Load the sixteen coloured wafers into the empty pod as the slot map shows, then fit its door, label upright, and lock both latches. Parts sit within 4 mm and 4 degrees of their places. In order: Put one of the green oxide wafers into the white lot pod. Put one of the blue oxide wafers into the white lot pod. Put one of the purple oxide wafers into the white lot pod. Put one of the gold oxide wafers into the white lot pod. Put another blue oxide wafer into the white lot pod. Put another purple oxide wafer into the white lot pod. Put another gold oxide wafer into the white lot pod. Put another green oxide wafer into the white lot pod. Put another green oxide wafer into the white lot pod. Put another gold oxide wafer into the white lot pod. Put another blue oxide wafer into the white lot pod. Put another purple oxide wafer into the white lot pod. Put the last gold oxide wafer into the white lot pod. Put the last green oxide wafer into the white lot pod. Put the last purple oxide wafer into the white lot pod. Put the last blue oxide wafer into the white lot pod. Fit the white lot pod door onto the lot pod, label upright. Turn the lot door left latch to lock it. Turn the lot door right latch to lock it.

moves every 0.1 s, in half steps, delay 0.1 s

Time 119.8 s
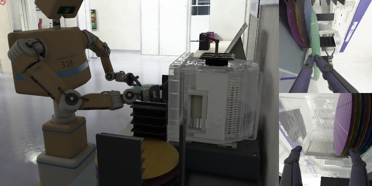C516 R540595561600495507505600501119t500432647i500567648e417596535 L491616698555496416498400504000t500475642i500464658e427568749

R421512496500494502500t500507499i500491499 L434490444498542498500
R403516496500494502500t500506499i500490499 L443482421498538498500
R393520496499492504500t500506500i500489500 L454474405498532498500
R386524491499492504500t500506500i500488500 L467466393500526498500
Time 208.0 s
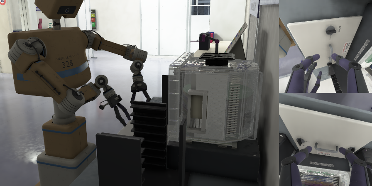C516 R474638581547587485524504597075t500454646i500546647e418596538 L496631603508588452591475468032t500525646i500476647e482569686

R473516503510514510500e480520506 L503520417
R484506501505508507500e485514505 L502516433
R492500500 L500512449
L499504473
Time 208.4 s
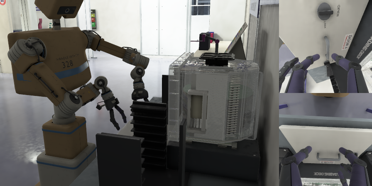C516 R470641581540591486533500594075t500454646i500546647e416598539 L497635587508588453591475468032t500525646i500476647e481570672

L498500489
hold
hold
R498508500 L499510496
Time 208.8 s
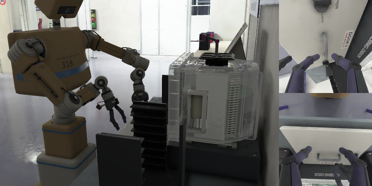C516 R470641582539591486533500595075t500454646i500546647e416598539 L497636585508587452591474468032t500525646i500476647e481570671

R498520498 L500522488
R496532497 L502536478
R496538499 L506542473
R496536501500500498500 L510542471
